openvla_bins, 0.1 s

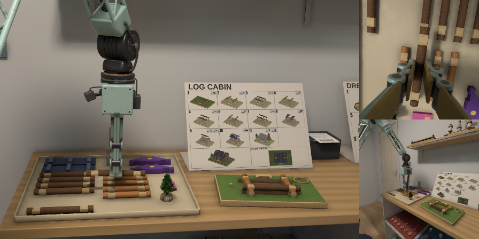R -176 132 1276, -6 97 25, -13 -25 96, 17. Base. Camera 1355, 3 -97 -25

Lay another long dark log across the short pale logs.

146 126 134 127 129 129 15 128 128 128
